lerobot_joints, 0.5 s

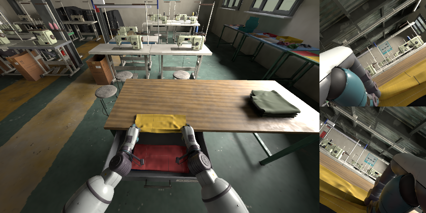R joints 3 21 -17 122 -42 -28 57, 592 -161 831, 72 3 -70, 70 2 72, 0, tips 19 48 153, 30 58 154, 4 60 154. L joints 6 30 -25 123 -49 -34 70, 587 151 834, 72 -6 -69, -69 4 -73, 0, tips 20 -50 152, 30 -61 154, 4 -63 153. Torso joints 501. Base. Head 0 45. Camera 183 0 1472, 71 0 -71, 0 -100 0
{"right_j1.pos": 3.1, "right_j2.pos": 21.4, "right_j3.pos": -17.4, "right_j4.pos": 122.4, "right_j5.pos": -42.3, "right_j6.pos": -28.4, "right_j7.pos": 56.8, "right_grip.pos": 0, "right_thumb_x.pos": 19.2, "right_thumb_y.pos": 47.6, "right_thumb_z.pos": 153.4, "right_index_x.pos": 29.9, "right_index_y.pos": 58.5, "right_index_z.pos": 153.6, "right_middle_x.pos": 3.6, "right_middle_y.pos": 59.6, "right_middle_z.pos": 153.5, "left_j1.pos": 6.2, "left_j2.pos": 30.1, "left_j3.pos": -25.0, "left_j4.pos": 122.7, "left_j5.pos": -49.4, "left_j6.pos": -33.5, "left_j7.pos": 70.2, "left_grip.pos": 0, "left_thumb_x.pos": 19.7, "left_thumb_y.pos": -50.1, "left_thumb_z.pos": 152.4, "left_index_x.pos": 29.9, "left_index_y.pos": -61.0, "left_index_z.pos": 154.4, "left_middle_x.pos": 4.3, "left_middle_y.pos": -62.6, "left_middle_z.pos": 153.2, "t1.pos": 501.4, "forward.pos": 0.0, "left.pos": 0.0, "turn_left.pos": 0.0, "pan.pos": 0.0, "tilt.pos": 45.0}

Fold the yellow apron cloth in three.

{"right_j1.pos": 3.1, "right_j2.pos": 21.3, "right_j3.pos": -17.3, "right_j4.pos": 122.3, "right_j5.pos": -42.4, "right_j6.pos": -28.4, "right_j7.pos": 56.8, "right_grip.pos": 0, "right_thumb_x.pos": 26.0, "right_thumb_y.pos": 85.7, "right_thumb_z.pos": 135.5, "right_index_x.pos": 27.9, "right_index_y.pos": 35.8, "right_index_z.pos": 142.0, "right_middle_x.pos": 6.5, "right_middle_y.pos": 49.5, "right_middle_z.pos": 147.9, "left_j1.pos": 6.2, "left_j2.pos": 30.1, "left_j3.pos": -25.0, "left_j4.pos": 122.7, "left_j5.pos": -49.4, "left_j6.pos": -33.6, "left_j7.pos": 70.2, "left_grip.pos": 15, "left_thumb_x.pos": 17.8, "left_thumb_y.pos": -41.9, "left_thumb_z.pos": 152.4, "left_index_x.pos": 28.7, "left_index_y.pos": -75.6, "left_index_z.pos": 157.4, "left_middle_x.pos": 6.2, "left_middle_y.pos": -94.0, "left_middle_z.pos": 160.9, "t1.pos": 501.4, "forward.pos": 0.1, "left.pos": 0.1, "turn_left.pos": 0.0, "pan.pos": 0.0, "tilt.pos": 45.0}
